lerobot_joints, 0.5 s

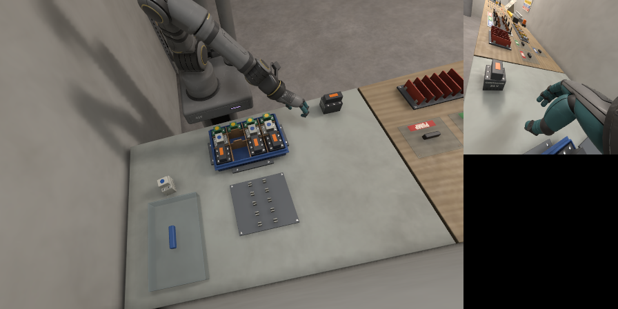R joints 21 19 69 137 40 -8 -39, 302 321 109, -11 23 -97, 74 67 7, 41, tips 13 12 104, 17 66 105, 3 66 106. Torso joints 536. Base. Camera 781 102 773, -48 -6 -87, 19 97 -17
{"j1.pos": 21.1, "j2.pos": 19.0, "j3.pos": 69.3, "j4.pos": 137.0, "j5.pos": 39.7, "j6.pos": -8.2, "j7.pos": -38.6, "grip.pos": 51, "thumb_x.pos": 12.5, "thumb_y.pos": 12.4, "thumb_z.pos": 104.5, "index_x.pos": 17.4, "index_y.pos": 66.0, "index_z.pos": 105.2, "middle_x.pos": 3.3, "middle_y.pos": 66.1, "middle_z.pos": 105.5, "t1.pos": 535.6, "forward.pos": 0.0, "left.pos": 0.0, "turn_left.pos": 0.0}

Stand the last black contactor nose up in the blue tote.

{"j1.pos": -22.6, "j2.pos": 25.9, "j3.pos": 50.1, "j4.pos": 121.5, "j5.pos": 85.3, "j6.pos": -41.6, "j7.pos": -57.2, "grip.pos": 51, "thumb_x.pos": 12.7, "thumb_y.pos": 12.2, "thumb_z.pos": 104.5, "index_x.pos": 17.3, "index_y.pos": 66.3, "index_z.pos": 105.4, "middle_x.pos": 3.4, "middle_y.pos": 66.2, "middle_z.pos": 105.5, "t1.pos": 535.6, "forward.pos": 0.0, "left.pos": -0.2, "turn_left.pos": 0.0}
